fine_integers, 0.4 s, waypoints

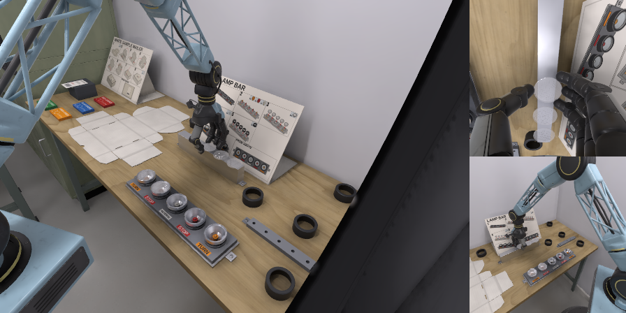R 737 -144 934, 2 -1 -100, 90 -44 2, 52, tips 0 -38 175, 30 24 178, 0 37 178, -30 24 178. Camera -55 -470 1487, 79 22 -58, 30 -95 4
73693,-14365,93409,26447,16568,205,5224,0,-3820,17518,3034,2363,17834,0,3734,17842,-3034,2403,17774

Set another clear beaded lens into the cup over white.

70840,-14432,96757,26449,16597,186,3760,0,-3282,17401,3034,1887,17723,0,2918,17641,-3034,2020,17683
